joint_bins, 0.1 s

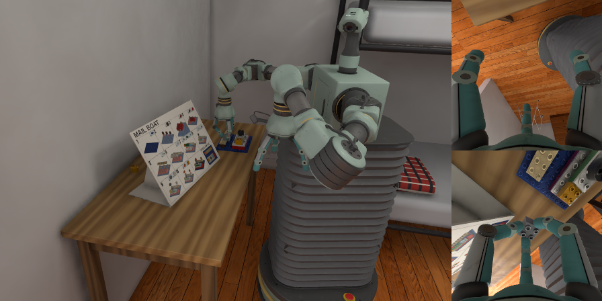R joints 85 50 -89 114 122 -108 -70, 441 -237 108, -3 1 -100, -98 19 4, 24, tips 0 -15 144, 20 10 146, -21 10 146. L joints 87 63 -55 140 -123 145 -67, 300 286 258, 0 0 -100, 0 -100 0, 142, tips 0 82 147, 71 -41 147, -71 -41 147. Torso joints 253. Base. Camera 493 1139 714, -4 -89 -44, -100 3 2

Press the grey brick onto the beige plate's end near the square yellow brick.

124 133 130 123 126 129 118 17 128 128 128 128 128 128 128 128 128 128 128 128 128 128 128 128 255 128 128 128 128 128 128 128 128 128 128 128 128 128
